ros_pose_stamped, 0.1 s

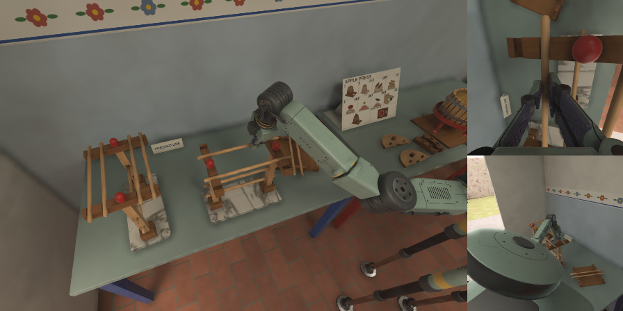R 807 348 1037, 28 -12 -95, -88 35 -31, 11. Base. Camera 461 756 1590, 49 -42 -76, -65 -76 0
pose: {position: {x: 0.8067, y: 0.3478, z: 1.0370}, orientation: {x: -0.555, y: 0.817, z: -0.130, w: 0.086}}
gripper: {position: 0.0106}
base: {forward: 0.0000, left: 0.0000, turn_left: 0.000}

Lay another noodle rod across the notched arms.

pose: {position: {x: 0.8066, y: 0.3478, z: 1.0362}, orientation: {x: -0.555, y: 0.817, z: -0.130, w: 0.086}}
gripper: {position: 0.0000}
base: {forward: 0.0000, left: 0.0001, turn_left: 0.000}
